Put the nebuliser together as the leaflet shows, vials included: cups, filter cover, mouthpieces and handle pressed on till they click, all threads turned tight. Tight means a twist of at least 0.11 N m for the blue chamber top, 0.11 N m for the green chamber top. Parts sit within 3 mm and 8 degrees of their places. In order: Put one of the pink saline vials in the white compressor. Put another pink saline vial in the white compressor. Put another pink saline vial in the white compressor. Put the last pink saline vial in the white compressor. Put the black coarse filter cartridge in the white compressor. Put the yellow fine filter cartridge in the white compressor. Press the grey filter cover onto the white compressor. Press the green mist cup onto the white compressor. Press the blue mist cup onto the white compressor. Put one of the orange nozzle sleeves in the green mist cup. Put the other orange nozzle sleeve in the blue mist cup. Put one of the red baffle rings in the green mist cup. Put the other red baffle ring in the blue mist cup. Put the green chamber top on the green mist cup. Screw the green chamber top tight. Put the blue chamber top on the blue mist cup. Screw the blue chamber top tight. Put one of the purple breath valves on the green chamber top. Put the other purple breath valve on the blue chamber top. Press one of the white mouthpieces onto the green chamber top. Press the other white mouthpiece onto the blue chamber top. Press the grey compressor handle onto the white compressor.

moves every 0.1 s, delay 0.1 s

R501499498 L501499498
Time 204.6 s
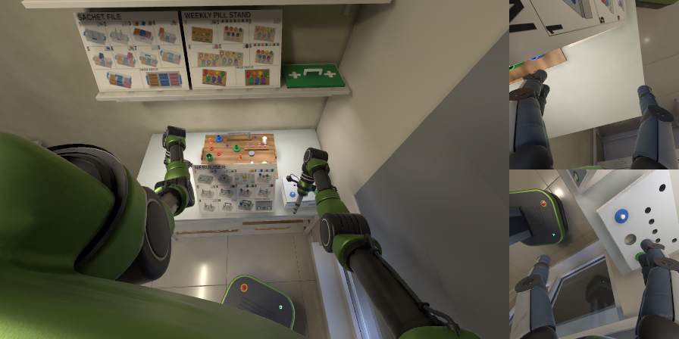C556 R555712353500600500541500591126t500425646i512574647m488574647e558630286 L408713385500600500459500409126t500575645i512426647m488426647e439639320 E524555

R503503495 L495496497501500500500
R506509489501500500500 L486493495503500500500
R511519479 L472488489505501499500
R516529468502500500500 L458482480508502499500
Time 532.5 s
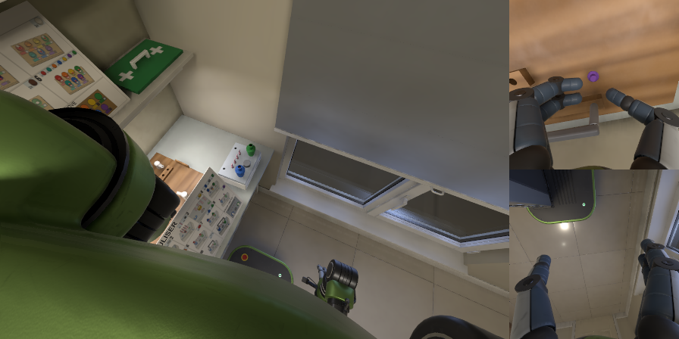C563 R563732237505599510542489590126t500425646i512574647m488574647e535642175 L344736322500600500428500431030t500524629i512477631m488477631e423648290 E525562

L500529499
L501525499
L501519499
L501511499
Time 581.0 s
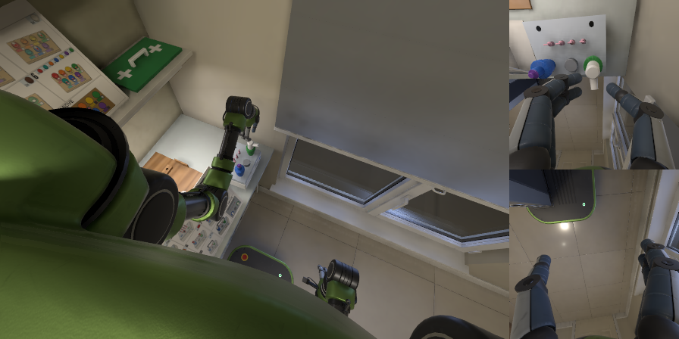C563 R563730237504599510542489590126t500425646i512574647m488574647e534642174 L496685394499600500554501584035t500527645i512475647m488475646e464651299 E525562

R500472500e501472500 L500472498e500472499
R500473499e501472501 L500473498e500472499
R499478499e501473502 L500478499e499472498
R499485499e501480502 L500485499e499480499
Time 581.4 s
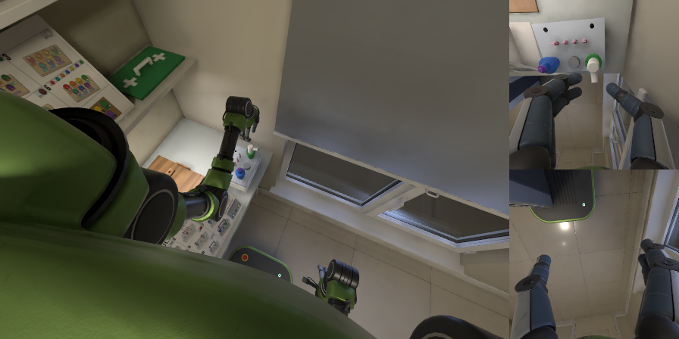C563 R563731237505599510542489590126t500425646i512574647m488574647e534642175 L496685394499600500554501584035t500527645i512474647m488475646e464651299 E525562

hold
hold
hold
R500499499 L499497499
L498491498500501499500
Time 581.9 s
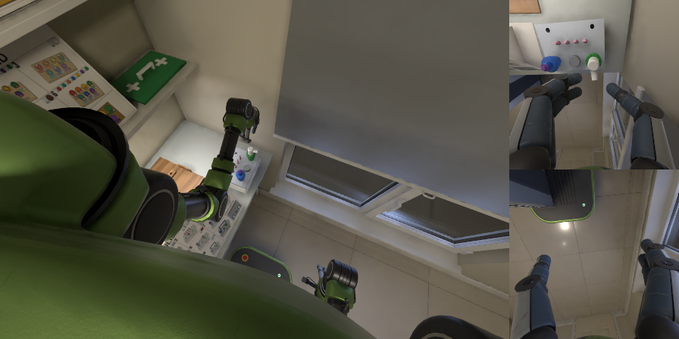C563 R563732237504599510542489590126t500425646i512574647m488574647e534642175 L496687394499600500554501584035t500527645i512474647m488475646e464651299 E525562

L497486497499503499500
L493489494498509498500
L487498490497515497500
L478513486497523496500
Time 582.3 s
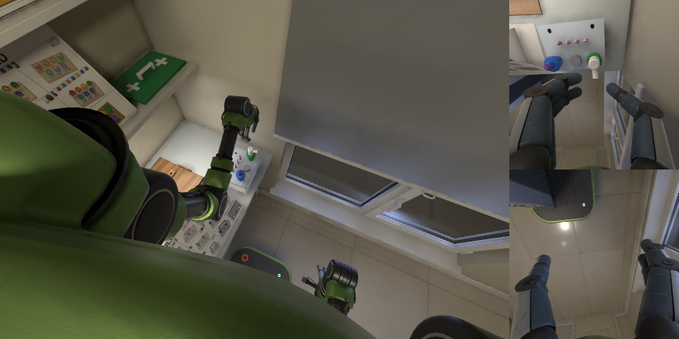C563 R563732237504599510542489590126t500425646i512574647m488574647e534642175 L495684393501600498558501581035t500527645i512474647m488475646e463651299 E525562

L470526483497530496500t500503500i500497500m500496500
L464534481498536497500
L462536482500540499500i500497500
L461536483502541501500
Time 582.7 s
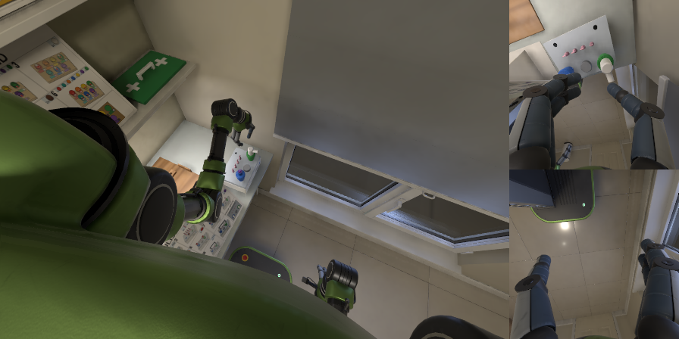C563 R563732237504599510542489590126t500425646i512574647m488574647e534642175 L486692388503600495582501558040t500529645i512472647m488472646e459652297 E525562

L461535485503541502500t500501500
L460534486504541503500
L459534487504542504500
L456536487503542505500
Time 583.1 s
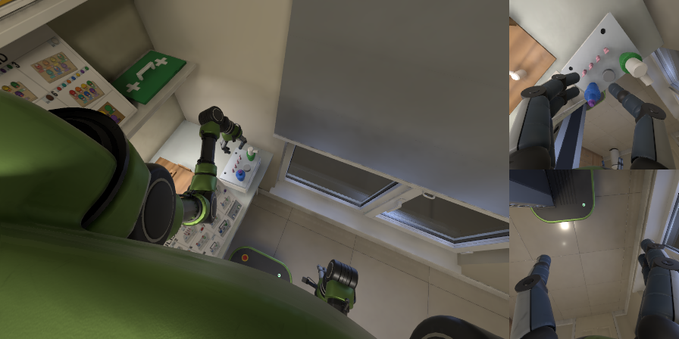C563 R563732237504599510542489590126t500425646i512574647m488574647e534642175 L473704384498600498599502516042t500530645i512471647m488471646e455653296 E525562

L453539486502541506500
L450541484500541506500
L448542481499541506500
L448542478499542505500
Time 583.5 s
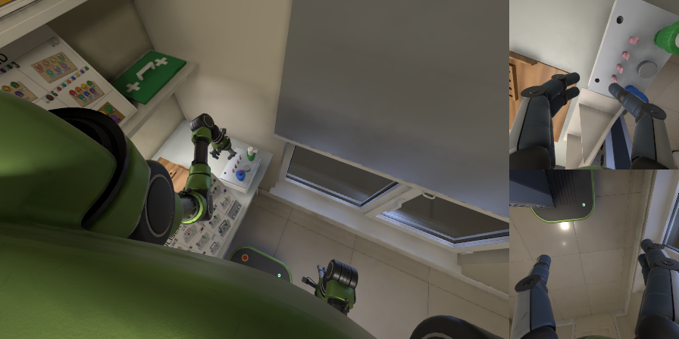C563 R563732237504599510542489590126t500425646i512574647m488574647e534642175 L457716380492600502595509470042t500530645i512471647m488471646e452652298 E525562

L449541474499542503500
L451537472501542502500
L454533470503541500500
L459527469505541498500
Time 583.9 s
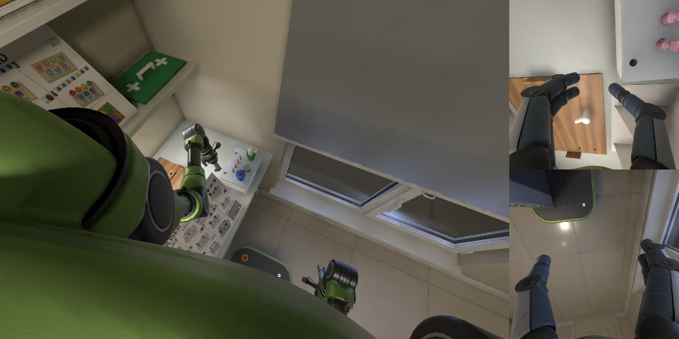C563 R563732237504599510542489590126t500425646i512574647m488574647e535642175 L440730372491599507571512431042t500530645i512471647m488471646e449652297 E525562

L464522467506541497500
L468516466506541497500
L471510464505542498500
L472502462502542499500
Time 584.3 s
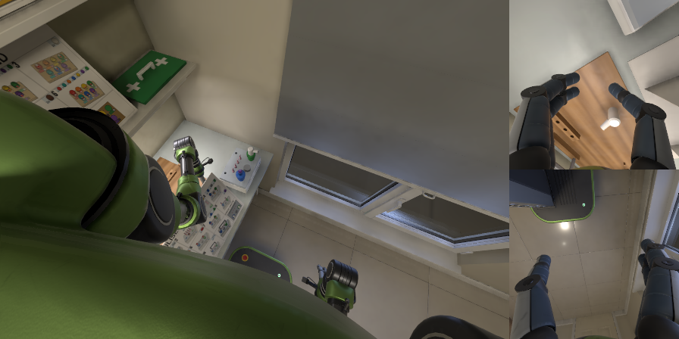C563 R563732237505599510542489590126t500425646i512574647m488574647e535642175 L429737362500599516534515407042t500530645i512471647m488471646e448654290 E525562

L472496460499541501500
L471490460495538503500
L471486461492534505500
L474487465490528506500
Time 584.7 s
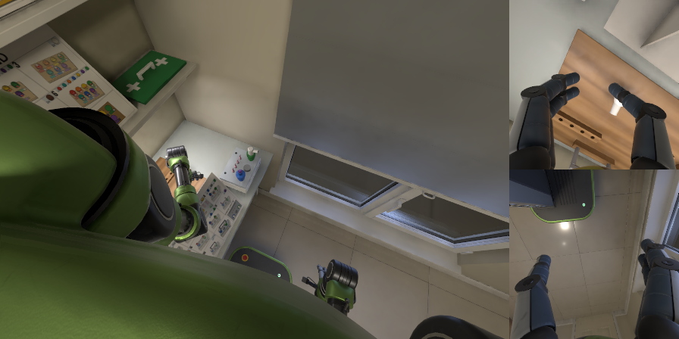C563 R563732237505599510542489590126t500425646i512574647m488574647e535642175 L419736350506599513491514401042t500530645i512471647m488471646e450656282 E525562

L477490470490522507500
L482500478491516506500
L487509485494511505500
L493516491496506503500
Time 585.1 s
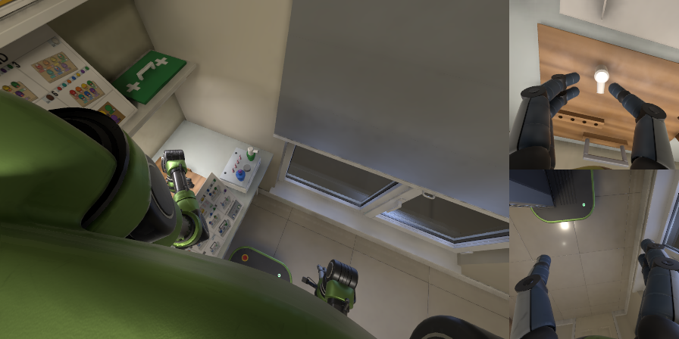C563 R563732237505599510542489590126t500425646i512574647m488574647e535642175 L412734340502600502467503406042t500530645i512471647m488471646e450656280 E525562

L497516495498503502500
L499512498
hold
hold
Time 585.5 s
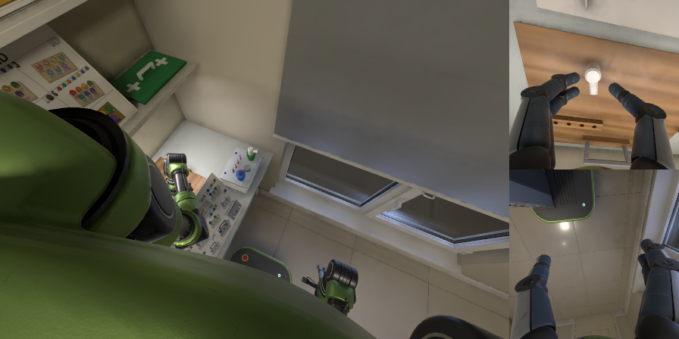C563 R563732237505599510542489590126t500425646i512574647m488574647e535642175 L410739339500600499463499407042t500530645i512471647m488471646e450656280 E525562

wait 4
L501500500
hold
hold
hold
L501507500
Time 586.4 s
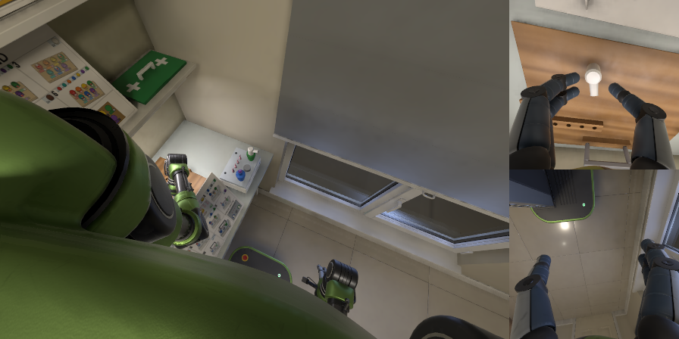C563 R563732237505599510542489590126t500425646i512574647m488574647e535642175 L411739339500600500463499407042t500530645i512471647m488471646e450656281 E525562

L501516500
L501524500
L500528499
L500526499
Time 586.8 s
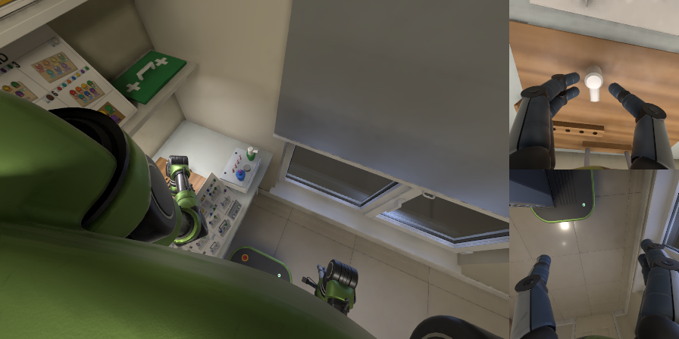C563 R563732237505599510542489590126t500425646i512574647m488574647e535642175 L411746339500600499463499407042t500530645i512471647m488471646e449655283 E525562

L500520499501500500500
L500512499
L501506499
hold
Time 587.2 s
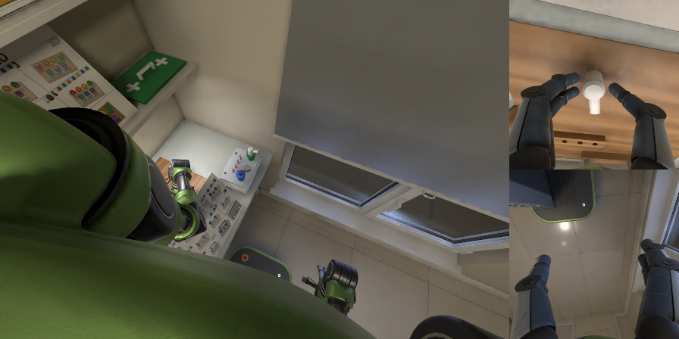C563 R563732237505599510542489590126t500425646i512574647m488574647e535642175 L411751339500600500463500407042t500530645i512471647m488471646e448655285 E525562

Lt500496500i500505500m500504500
Lt500488500i500512500m500511500
Lm500511500
Lt500497499i500503499m500502499
